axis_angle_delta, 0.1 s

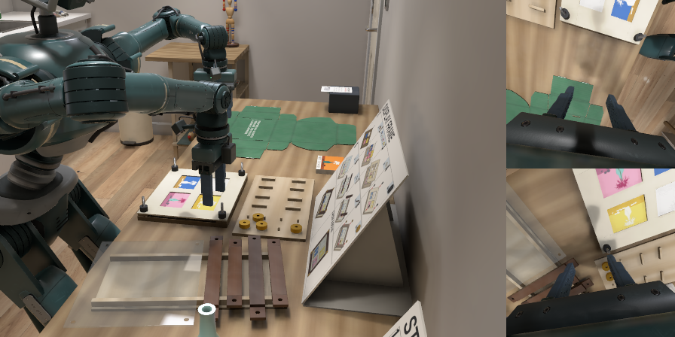R 412 -100 100, 0 1 -100, 14 99 1, 60. L 322 304 147, 0 1 -100, -100 -3 0, 60. Base. Camera 660 -1060 588, -16 90 -40, 99 17 0

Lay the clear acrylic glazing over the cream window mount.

right position: -0.8 -5.1 -0.1; rotation: -0.03 0.00 -1.00 10.1; gripper: 6.1
left position: -0.3 -5.3 -0.5; rotation: -0.48 0.00 0.88 1.1
base: 0.0 0.0 0.0
